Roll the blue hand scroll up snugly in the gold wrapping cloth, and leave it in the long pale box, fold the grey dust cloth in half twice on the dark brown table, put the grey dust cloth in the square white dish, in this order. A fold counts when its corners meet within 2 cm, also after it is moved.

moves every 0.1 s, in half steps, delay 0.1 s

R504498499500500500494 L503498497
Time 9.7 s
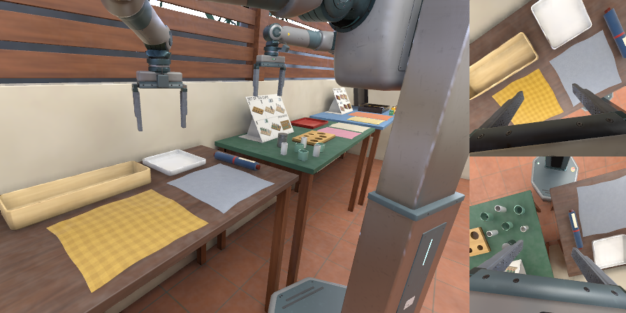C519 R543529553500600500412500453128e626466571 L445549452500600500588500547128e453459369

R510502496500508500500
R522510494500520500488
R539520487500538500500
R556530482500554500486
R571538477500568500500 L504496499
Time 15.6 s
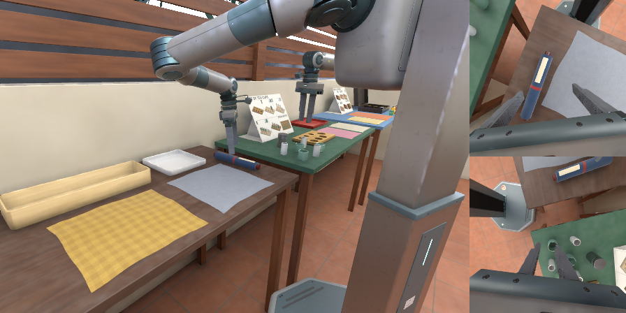C519 R587555540500600500453500588038e666489571 L506584518512599499477502403128e457492450

L512488538505552514500e518464569
L505490530503542513500e518468559
L504490523502534511500e515474548
L502492517501524510500e512476538
L502494511501516507500
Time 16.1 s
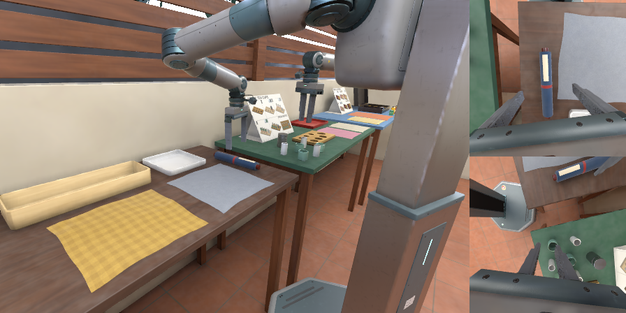C519 R587555540500600500453500588038e666489571 L508582526502600500446501416128e460486462

hold
hold
hold
hold
hold
L503496497
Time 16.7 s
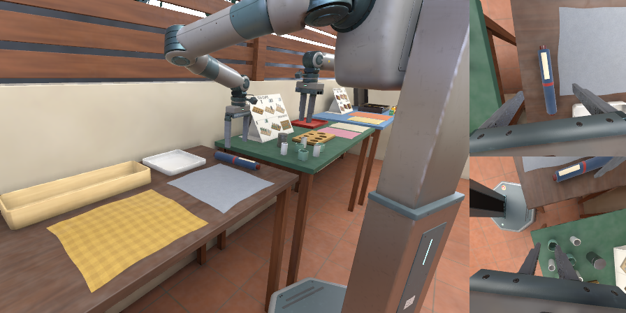C519 R587555540500600500453500588038e666489571 L508582527500600500442500418128e460484463

hold
L502496496
hold
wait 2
L500514497500500500483
L500532497500502500460
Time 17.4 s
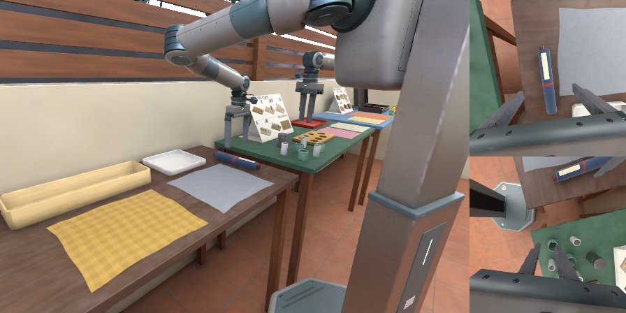C519 R587555540500600500453500588038e666489571 L508581527500600500442500418128e460485463

L497558497500502500463
L495576497500502500488
L496584498
L497584497
L499574499
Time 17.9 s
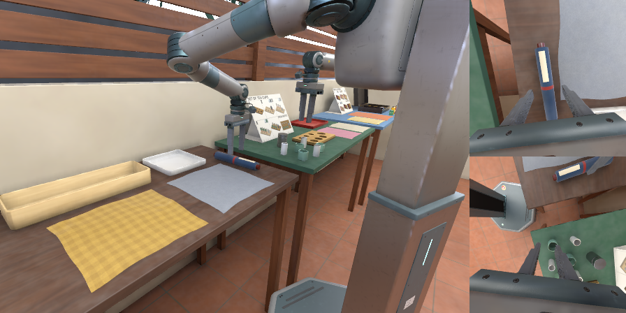C519 R587555540500600500453500588038e666489571 L507594527500600499441500419076e463493463

L500562497
L501540499
hold
hold
L501498499503502500460
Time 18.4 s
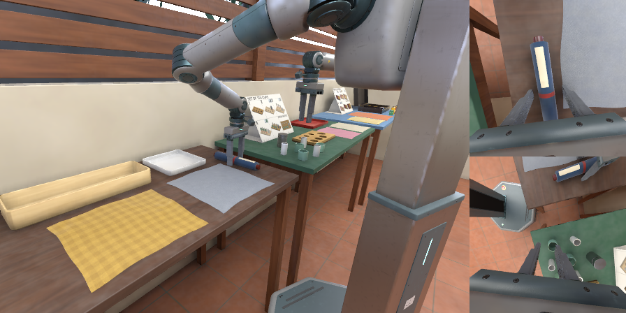C519 R587555540500600500453500588038e666489571 L507605527500600499441500419076e465498464

L501498499501502499460
L500498497500500500478
L500498497500500500500
hold
hold
R490504485 L501478499
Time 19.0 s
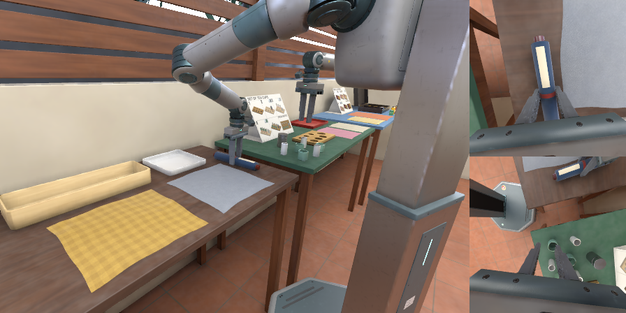C519 R587555540500600500453500588038e666489571 L507605526500600500441500419040e465498463

R476512473 L500454497500498500500
R456524451 L497424487500492500500e476456491
R442532437 L493408468500482500500
R430540423 L485418438500466500500
R423542416 L477436408500450500500
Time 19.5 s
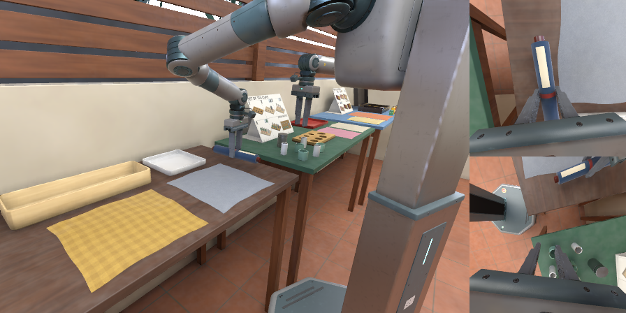C519 R578560531500600500453500588038e653495569 L506592523500600501448500415040e460490459

R419544411 L473456388499438499500
R421544410 L471464379499432499500
R425544415501502501500 L471468379499430499500
R431540422 L471470379497430500500
R444532437 L472470381497430500500
